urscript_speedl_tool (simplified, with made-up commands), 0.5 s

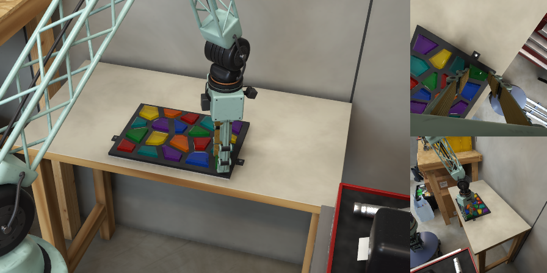R 69 1043 1297, 0 100 0, 13 0 -99, 61. Camera 1935, 1 60 80, 100 -2 0

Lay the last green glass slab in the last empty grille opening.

speedl(in_tool([0.000, 0.000, -0.022, 0.00, 0.00, 0.00]), a=5)
rq_move(145)
